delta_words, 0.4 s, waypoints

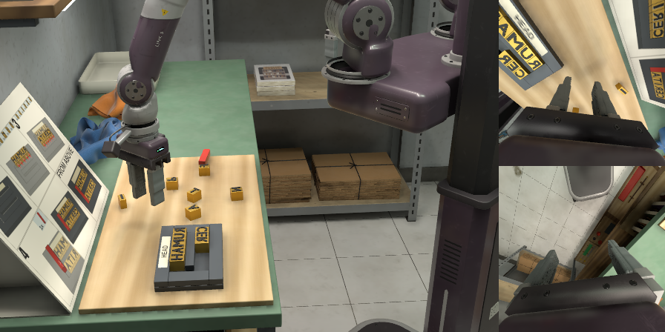R 232 475 1579, 0 100 0, -73 0 -69, 94. L -209 593 1093, 1 100 -1, -78 1 63, 41. Base. Camera 675, -1 44 90, 100 2 0

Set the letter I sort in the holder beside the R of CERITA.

R right 0 tipaway 0 L left 68 down 13 away 71 tipaway 1 cw 26 B500500500
